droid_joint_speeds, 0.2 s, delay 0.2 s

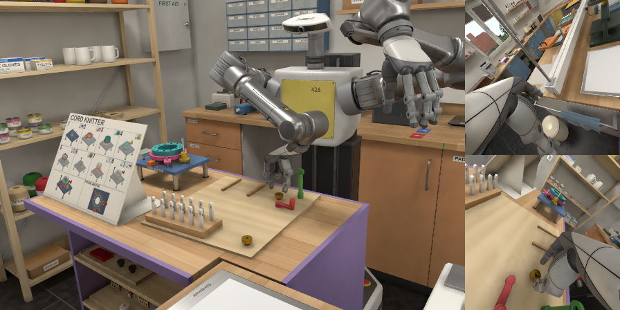R joints 110 9 -104 73 -65 101 -5, 489 80 901, 0 0 -100, -15 -99 0, 19, tips 14 26 134, 16 76 135, 7 47 80, -11 43 72. L joints 90 77 -61 94 69 -102 75, 681 465 1195, 0 0 -100, -72 -69 0, 104, tips 9 10 133, 25 -112 135, 7 -113 135, -11 -113 131. Torso joints 635. Base. Camera 1480 651 1362, -77 -57 -30, -58 81 -5

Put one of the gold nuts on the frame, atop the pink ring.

[-0.06, -0.03, -0.03, -0.02, -0.04, -0.04, 0.01, 0.81, 0.000, 0.000, 0.000, 0.000, 0.000, 0.000, 0.000, 0.000, 0.000, 0.000, 0.000, 0.000, 0.00, 0.00, 0.00, 0.01, 0.00, 0.00, 0.00, 0.00, 0.000, 0.000, 0.000, 0.000, 0.000, 0.000, 0.000, 0.000, 0.000, 0.000, 0.000, 0.000, 0.000, 0.000, 0.000, 0.00]
